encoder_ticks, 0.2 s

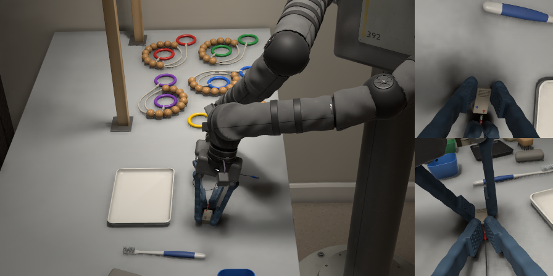R joints 90 -18 147 113 122 122 166, 568 -245 21, 86 39 -34, 41 -91 0, 3. L joints 75 -22 -91 37 -139 83 64, 613 -220 21, 28 -8 -96, 39 -90 19, 19. Camera 1578 447 1146, -66 -45 -61, -55 84 -3
3077,1840,3715,3334,3435,3435,3937,3,2901,1793,1018,2473,467,2995,2780,19

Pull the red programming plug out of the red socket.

3074,1840,3709,3350,3414,3468,3918,0,2901,1793,1018,2472,466,2993,2780,15
